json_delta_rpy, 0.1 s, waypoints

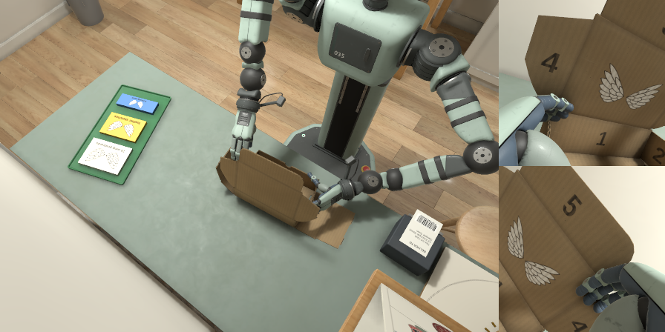R 547 -92 1020, 29 15 -94, 89 31 33, 58, tips 13 4 105, 18 75 105, 4 74 105, -11 75 102. L 523 84 920, 21 -94 -27, -98 -18 -13, 81, tips 20 25 95, 18 -103 95, 6 -104 96, -3 -106 91. Base. Camera 952 234 1878, -38 -30 -88, -58 82 -3

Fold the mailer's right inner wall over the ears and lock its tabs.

{"right": {"position": {"x": 48.9, "y": 13.5, "z": 2.7}, "rotation": {"roll": 1.7, "pitch": -0.1, "yaw": -3.8}, "thumb": {"thumb_x": 0.2, "thumb_y": -0.7, "thumb_z": -0.1}, "index": {"index_x": 0.0, "index_y": -0.2, "index_z": -0.3}, "middle": {"middle_x": -0.1, "middle_y": 0.7, "middle_z": -0.2}, "ring": {"ring_x": 0.0, "ring_y": 0.2, "ring_z": 0.0}}, "left": {"position": {"x": 0.3, "y": 1.0, "z": -11.6}, "rotation": {"roll": -0.1, "pitch": 2.4, "yaw": 0.0}, "thumb": {"thumb_x": -7.5, "thumb_y": -1.8, "thumb_z": 1.1}, "index": {"index_x": -0.2, "index_y": 1.3, "index_z": 0.7}, "middle": {"middle_x": -3.1, "middle_y": 0.7, "middle_z": 0.2}, "ring": {"ring_x": -7.5, "ring_y": 1.1, "ring_z": 1.5}}, "base": {"forward": 0.3, "left": 0.2, "turn_left": 0.0}}
